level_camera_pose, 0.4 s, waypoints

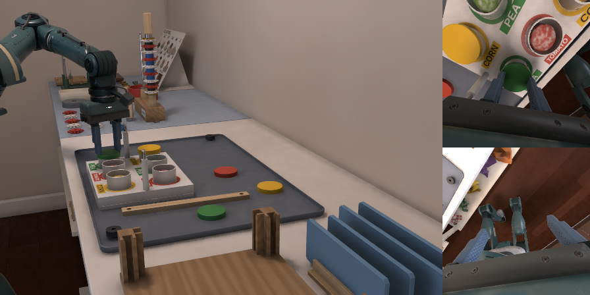R -419 153 698, -1 100 0, -27 0 -96, 110. L -292 368 1255, 0 100 0, -77 0 -63, 42. Base. Camera 448, -1 29 96, 100 2 0
R395538424499600500473500404110 L427592564500600500423500437042 B500500500

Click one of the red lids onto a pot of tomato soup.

L427585564500600500423500437071
